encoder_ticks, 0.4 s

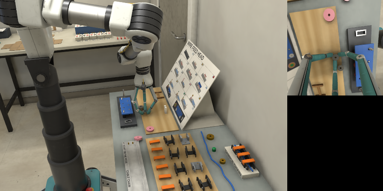R joints 84 20 -128 114 65 -58 -39, 415 -9 18, 0 -1 -100, -79 61 0, 18, tips 0 -14 199, 14 8 199, -14 7 199. Torso joints 484. Camera 279 -1098 715, 11 87 -49, 99 -15 -5
3001,2277,595,3345,2788,1391,1606,18,0,-14,199,14,8,199,-14,7,199,484

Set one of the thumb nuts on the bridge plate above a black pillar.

3039,2286,593,3390,2805,1385,1535,3,0,0,193,-7,-4,190,6,-4,191,484
